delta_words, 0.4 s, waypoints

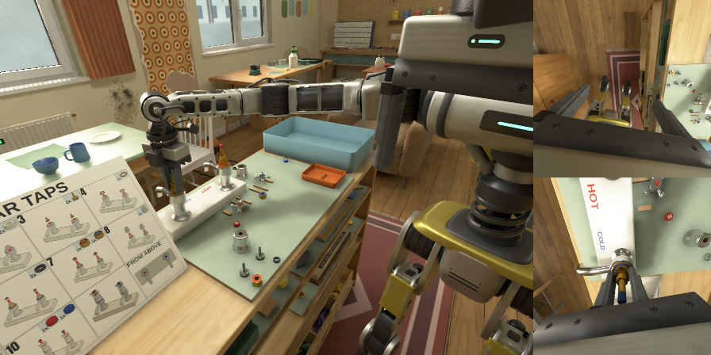R -253 368 609, 0 100 0, 88 0 -48, 24. L 151 123 202, 0 100 0, -63 0 78, 110. Base. Camera 513, -2 50 87, 100 4 0

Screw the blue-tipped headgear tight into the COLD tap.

R cw 1 open 11 L right 0 B500500500
